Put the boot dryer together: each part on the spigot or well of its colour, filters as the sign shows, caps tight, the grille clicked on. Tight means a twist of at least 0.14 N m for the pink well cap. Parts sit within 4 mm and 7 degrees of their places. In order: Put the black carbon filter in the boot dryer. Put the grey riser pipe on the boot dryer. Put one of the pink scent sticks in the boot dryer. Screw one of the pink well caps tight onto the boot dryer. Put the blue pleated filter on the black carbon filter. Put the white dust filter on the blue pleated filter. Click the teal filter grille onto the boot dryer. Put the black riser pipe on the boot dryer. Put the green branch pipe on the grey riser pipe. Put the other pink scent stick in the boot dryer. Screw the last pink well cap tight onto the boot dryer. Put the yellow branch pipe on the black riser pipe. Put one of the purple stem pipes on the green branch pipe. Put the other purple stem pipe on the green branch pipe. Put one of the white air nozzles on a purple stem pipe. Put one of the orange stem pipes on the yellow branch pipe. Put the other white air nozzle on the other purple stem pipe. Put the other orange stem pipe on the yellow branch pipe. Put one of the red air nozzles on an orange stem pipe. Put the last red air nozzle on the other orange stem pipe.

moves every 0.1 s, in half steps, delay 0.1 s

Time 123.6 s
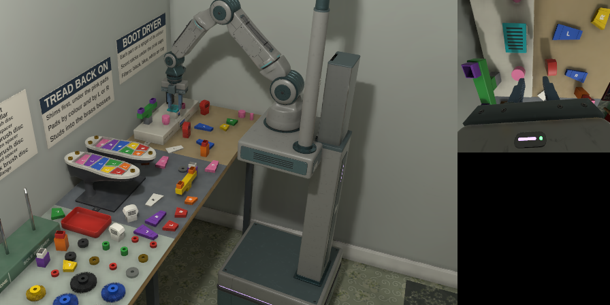C531 R450756771499600500597501476037e500635739

R610504516500488498500
R609504522500486498500
R610504528500486500500
R609504532500486500500
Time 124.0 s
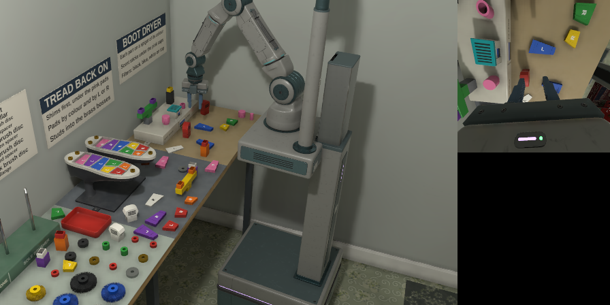C531 R472757774499600500599501485037e511627742

R607504534500488498500
R606504539500488498500
R602506541500488500500
R601508548500486500500
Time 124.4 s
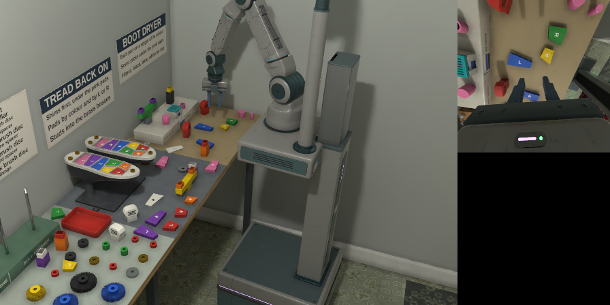C531 R494758781499600500600501494037e522623749

R600508552500486498500
R597510556500488498500
R595512559500488500500
R590516564500488500500
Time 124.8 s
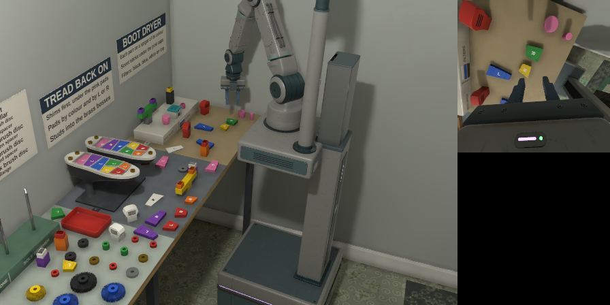C531 R514760792500600500600500504037e534623757

R587520568500488500500
R579530570500488500500
R568540567502490500500
R550552552502492500500
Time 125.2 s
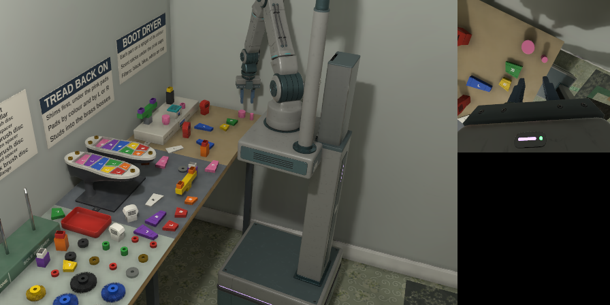C531 R531765805499600499599501512037e545627768

R530556535502494498500
R513550516
R503538506
R500524500
